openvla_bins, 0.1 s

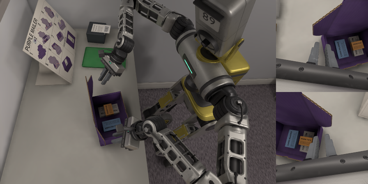R -170 -55 903, -56 72 41, -61 -69 39, 16. L -89 184 755, -68 34 64, 10 -83 55, 16. Base. Camera 892, 8 -54 -84

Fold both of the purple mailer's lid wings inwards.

130 131 126 126 119 119 28 128 125 130 128 133 141 28 128 128 128
